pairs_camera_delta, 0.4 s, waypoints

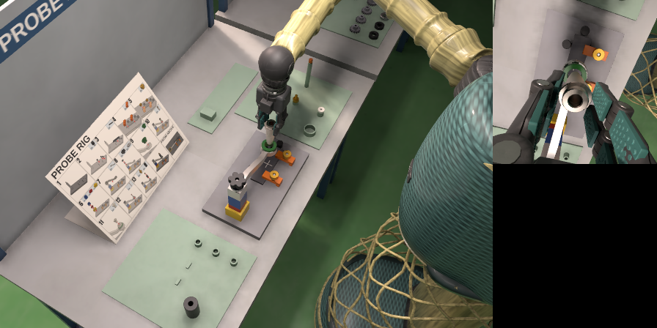R 71 -118 1344, -1 56 83, 87 41 -26, 36. Base. Camera 1281, 1 -56 -83

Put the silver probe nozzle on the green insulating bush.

position x=-1 y=+20 z=+27 grip=-14 | base forward=+0 left=+0 turn_left=+0.0
